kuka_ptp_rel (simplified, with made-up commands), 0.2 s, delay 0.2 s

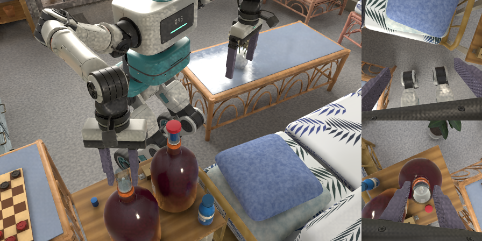R joints -21 128 10 67 -58 84 -139, 455 -596 940, 11 -14 -99, -80 -60 0, 46. L joints 121 5 -94 73 -61 98 -111, 440 -21 950, 0 0 -100, 0 -100 0, 128. Torso joints 177. Base. Camera 801 -813 1539, -43 55 -72, 78 62 1

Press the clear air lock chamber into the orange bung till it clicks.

R: PTP_REL {A1 -0.64, A2 1.05, A3 0.83, A4 -2.67, A5 0.85, A6 1.72, A7 -1.38}
